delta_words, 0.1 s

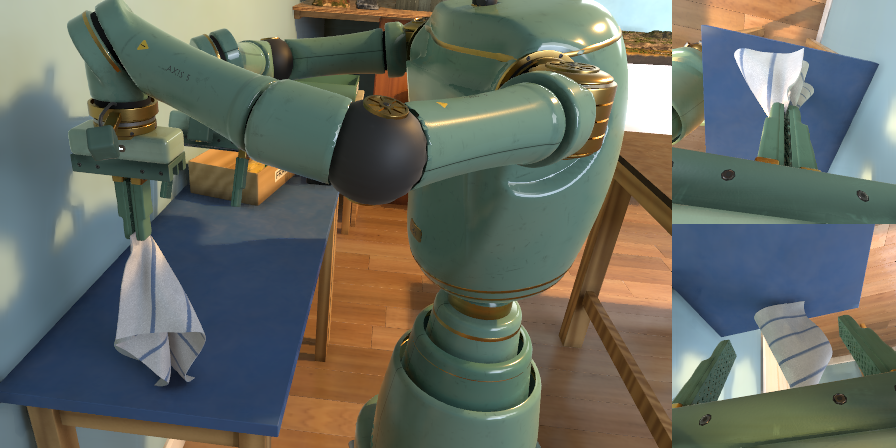R -187 338 757, -7 90 -43, 99 2 -13, 100. L -217 301 568, 0 100 0, -99 -1 13, 3. Base. Camera 555, 3 44 90, 100 -6 0

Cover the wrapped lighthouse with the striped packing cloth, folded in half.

R left 1 down 8 near 5 tipnear 5 tipleft 1 close 5 L up 28 cw 2 open 3
